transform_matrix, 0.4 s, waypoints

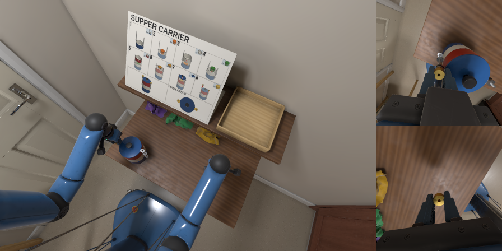R 472 -233 148, 0 0 -100, -86 -50 0, 23. L 388 248 181, 0 1 -100, 25 -97 -1, 22. Base. Camera 293 -184 1037, 36 17 -92, 47 -88 2
right matrix: 0.502 -0.865 -0.004 0.472 -0.865 -0.502 -0.003 -0.233 0.001 0.004 -1.000 0.148; gripper: 0.023
left matrix: 0.968 0.252 0.000 0.388 0.252 -0.968 0.013 0.248 0.004 -0.013 -1.000 0.181; gripper: 0.022
base: 0.000 0.000 0.000

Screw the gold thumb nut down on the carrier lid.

right matrix: 0.497 -0.868 -0.006 0.472 -0.868 -0.497 0.000 -0.233 -0.003 0.005 -1.000 0.148; gripper: 0.017
left matrix: 0.926 -0.377 0.008 0.388 -0.377 -0.926 0.010 0.247 0.004 -0.012 -1.000 0.180; gripper: 0.018
